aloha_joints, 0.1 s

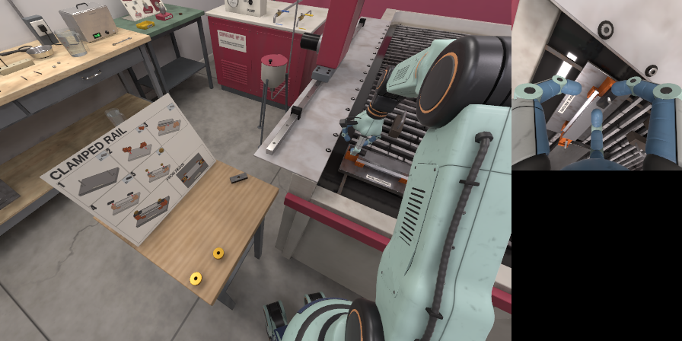R joints 30 30 85 9 55 1, 489 -270 984, 7 3 -100, 81 -59 4, 47, tips 0 -32 133, 27 16 133, -27 16 133. Torso joints 269. Base. Head -12 52. Camera 46 195 1512, 60 -13 -79, -21 -98 0
[0.529, 0.532, 1.481, 0.165, 0.962, 0.011, 0.33, 0.000, -0.032, 0.133, 0.027, 0.016, 0.133, -0.027, 0.016, 0.133, 0.269, 0.000, 0.000, 0.000, -0.209, 0.907]

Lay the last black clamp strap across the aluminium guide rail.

[0.466, 0.425, 1.660, 0.151, 0.891, -0.007, 0.33, 0.000, -0.032, 0.133, 0.026, 0.016, 0.133, -0.027, 0.016, 0.133, 0.269, 0.000, 0.000, 0.000, -0.209, 0.904]
